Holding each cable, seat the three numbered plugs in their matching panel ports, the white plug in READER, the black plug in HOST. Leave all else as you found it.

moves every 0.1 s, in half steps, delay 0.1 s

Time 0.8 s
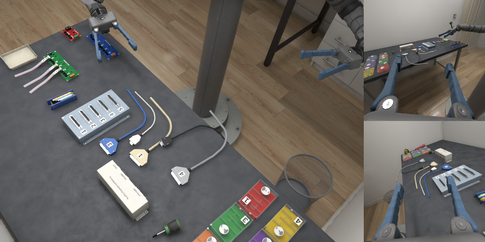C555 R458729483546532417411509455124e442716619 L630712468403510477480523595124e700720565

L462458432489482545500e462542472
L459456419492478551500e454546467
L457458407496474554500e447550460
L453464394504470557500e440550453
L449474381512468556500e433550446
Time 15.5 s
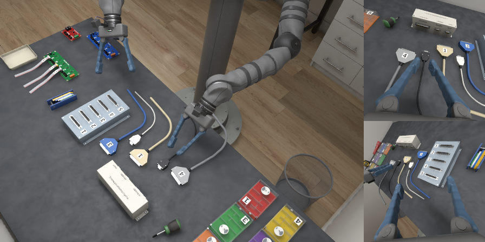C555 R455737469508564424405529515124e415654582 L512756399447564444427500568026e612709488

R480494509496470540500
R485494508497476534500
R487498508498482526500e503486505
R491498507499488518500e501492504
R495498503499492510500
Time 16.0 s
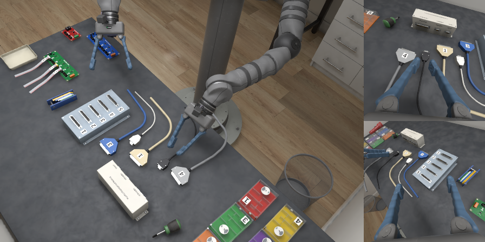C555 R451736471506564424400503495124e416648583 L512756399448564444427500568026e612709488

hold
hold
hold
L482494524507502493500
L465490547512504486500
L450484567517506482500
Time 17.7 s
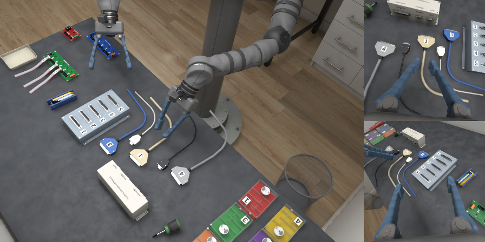C555 R451736471506564423400500493124e416648584 L501753415456579457430500572026e600703487

L490540488500502500500
L488548486
L490546488500502500500
L493540495
L498536498
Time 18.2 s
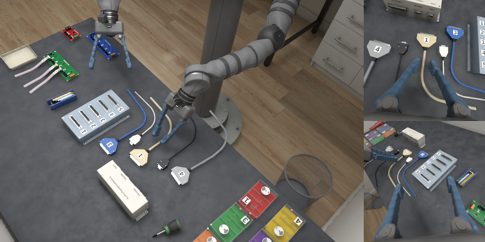C555 R451736471506564423400500493124e416648584 L498761413456579458431500573026e595703489

L500534500
L500528500
L500518500
hold
hold
L500508500500500500490
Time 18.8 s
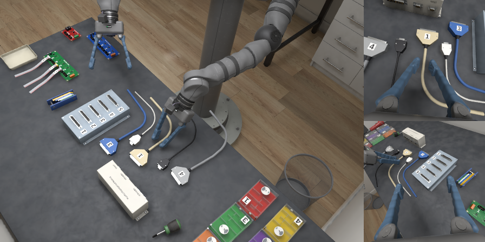C555 R451735471506564423400500493124e416648584 L498765413455579458431500573026e593704491

L500508500500500500490
L500508500500500500490
hold
hold
L500508498500500500480
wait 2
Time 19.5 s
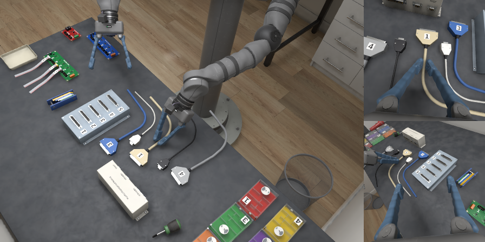C555 R451735471506564423400500493124e416648584 L498766413455579458431500573007e593705491

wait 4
L503490496
L503474496
L502450498502496502500
L500430500506490503500
L500422500509482505500
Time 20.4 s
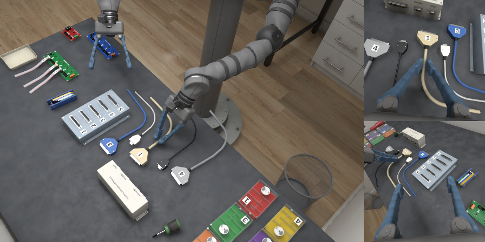C555 R451736471506564423400500493124e416648584 L498761413455579458431499572007e594704490

L500420500511476508500
L500424500515468510500
L500428500517462511500
L500432500518458513500
L502434500520456513500
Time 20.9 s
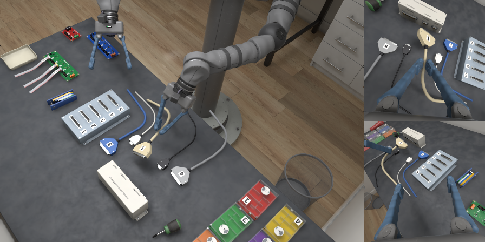C555 R451736471506564423400500493124e416648584 L498745413459580456418488556007e595699487

L504438503520456513500
L503440505521456511500
L505444505521456511500
L505448507520456513500
L507452507520456513500
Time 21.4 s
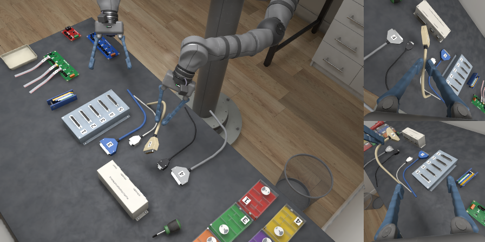C555 R451736471506564423400500493124e416648584 L499733413465583457407474525007e591693487

L507454509518454513500
L509458509521454511500
L506460511521456511500
L508464511521456511500
L510468512520456513500
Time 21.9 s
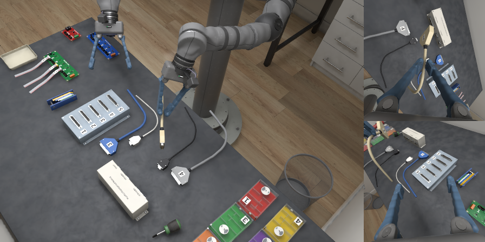C555 R451736471506564423400500493124e416648584 L501724415471586459407464490007e588688487

L510472512520456513500
L508474511520456513500
L508476511520456513500
L510480512521456511500
L510484514521456511500e497480495
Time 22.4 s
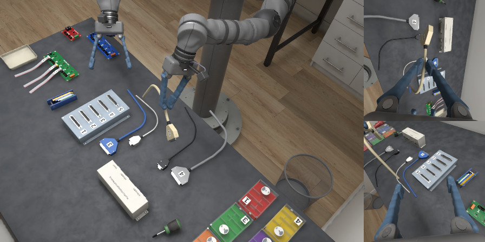C555 R451736471506564423400500493124e416648584 L503718418475589463420459456007e585685487

L508488513519456511500e501478494
L508490513519456511500
L508494511520456513500
L508496511522456513500
L508498511520456513500
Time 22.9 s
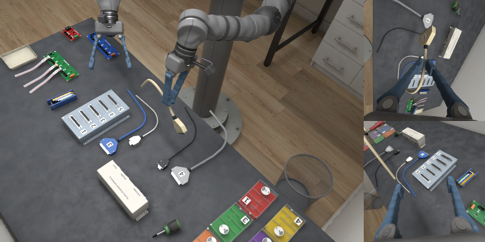C555 R451736471506564423400500493124e416648584 L505716420478592468443461428007e584681487

L508498511519460511500
L506500511517462511500
L507500509515466510500e507496495
L505500507515470510500e511492492
L505500505511476508500e511490492
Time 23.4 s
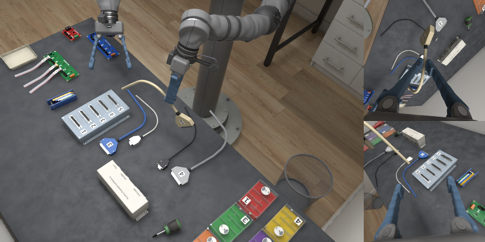C555 R451736471506564423400500493124e416648584 L506716423478594474469468411007e584681487

L503500507511480506500
L503500505507484505500
R505500497500502500500 L504500503506488503500
R527498482497508495500
R554494465494516489500
